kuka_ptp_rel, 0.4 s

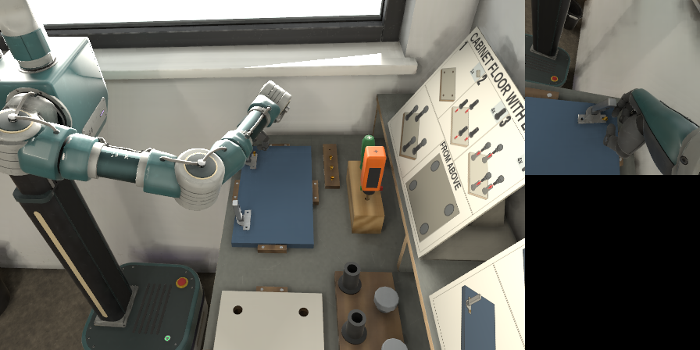R joints 72 1 -84 71 100 -77 -88, 452 198 46, 18 8 -98, -86 49 -13, 6, tips 17 32 107, 18 62 108, 6 44 74, -10 40 66, -21 39 59. Torso joints 689. Base. Camera 608 -721 851, -11 70 -70, 99 10 -6

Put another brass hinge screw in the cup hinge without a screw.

PTP_REL {A1 -0.19, A2 1.05, A3 1.41, A4 -3.27, A5 -2.09, A6 5.58, A7 10.79}
GRIP(6.2)
